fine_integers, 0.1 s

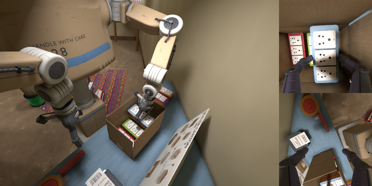R 261 -137 262, 0 0 -100, -91 42 0, 95, tips 0 -56 146, 0 55 146. L 340 173 151, -14 0 -99, -2 100 1, 66, tips 0 42 146, 0 -41 146. Base. Camera 588 -173 741, -45 55 -70, 73 68 7
26080,-13678,26202,16900,-26416,31,9464,0,-5608,14589,0,5516,14637,33954,17269,15076,379,-30002,-49,6558,0,4152,14578,0,-4066,14639,0,0,0

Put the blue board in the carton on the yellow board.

26093,-13699,26234,16897,-26419,27,9500,0,-5624,14586,0,5552,14633,33895,17272,11729,377,-30262,35,5031,0,1948,14176,0,-862,13842,2,-28,-3
